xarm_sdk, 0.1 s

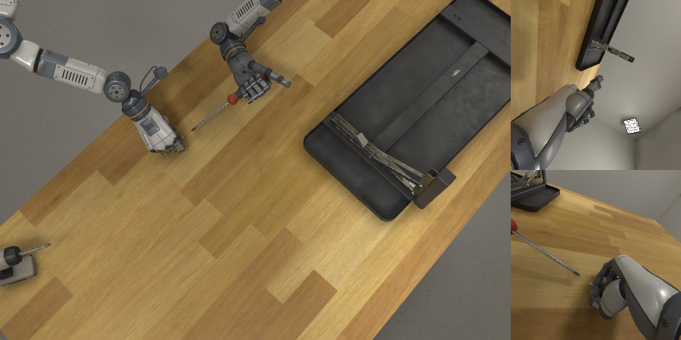R 444 100 1, -9 31 -95, 91 42 5, 0, tips 18 38 106, 19 52 108, 6 45 64, -10 42 58, -22 41 52. L 383 316 147, 77 8 63, -48 -58 66, 0, tips 66 -95 80, 22 -36 65, 5 -33 66, -12 -32 67, -28 -38 70. Camera 956 315 1205, -33 -2 -94, 4 100 -3
right.set_servo_cartesian([444.5, 100.0, 1.5, 176.9, -18.3, 115.9])
right.set_gripper_position(0)
right.move_thumb(17.8, 37.6, 105.8)
right.move_index(19.1, 51.9, 107.6)
right.move_middle(6.2, 44.6, 64.0)
right.move_ring(-9.9, 41.9, 57.6)
right.move_little(-21.7, 41.2, 52.2)
left.set_servo_cartesian([382.7, 316.1, 147.4, 46.4, -24.6, 117.2])
left.set_gripper_position(0)
left.move_thumb(65.7, -95.2, 79.8)
left.move_index(21.8, -35.9, 65.1)
left.move_middle(4.9, -33.0, 66.5)
left.move_ring(-11.7, -32.0, 66.5)
left.move_little(-27.7, -38.2, 70.3)

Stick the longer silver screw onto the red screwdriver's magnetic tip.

right.set_servo_cartesian([444.8, 99.6, 1.7, 175.6, -24.0, 114.9])
right.set_gripper_position(4)
right.move_thumb(17.7, 40.8, 104.3)
right.move_index(19.3, 48.5, 105.4)
right.move_middle(6.2, 44.6, 63.9)
right.move_ring(-10.4, 41.3, 58.2)
right.move_little(-21.1, 40.4, 52.9)
left.set_servo_cartesian([382.8, 316.1, 147.5, 46.5, -24.5, 117.2])
left.move_thumb(64.1, -96.0, 80.1)
left.move_index(21.9, -39.1, 59.4)
left.move_middle(5.2, -37.0, 60.5)
left.move_ring(-10.9, -33.5, 62.0)
left.move_little(-27.7, -38.3, 68.6)
